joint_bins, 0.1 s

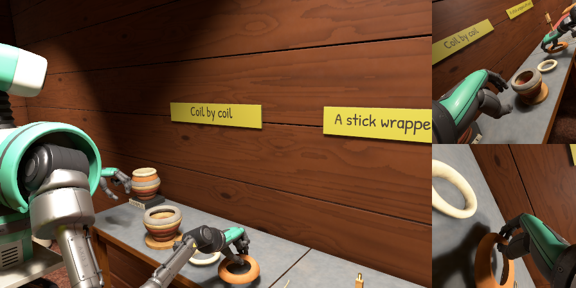R joints -19 37 6 117 7 -36 6, 468 -379 51, 42 -34 -84, 90 26 34, 14, tips 15 32 124, 23 62 125, 5 60 123, -10 43 56, -22 42 51. L joints 2 48 -9 128 72 -44 -18, 433 118 177, 26 -40 -88, -60 64 -48, 36, tips 15 -21 124, 24 -72 126, 7 -72 125, -10 -41 65, -21 -39 59. Torso joints 297. Base. Camera -281 -829 584, 80 56 -20, 57 -82 -4

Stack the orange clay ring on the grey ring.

132 128 124 129 127 124 127 0 128 128 128 128 128 128 128 128 128 128 128 128 128 128 128 128 128 128 128 128 128 128 94 128 128 128 128 128 128 128 128 128 128 128 128 128 128 128 128 128 128 128
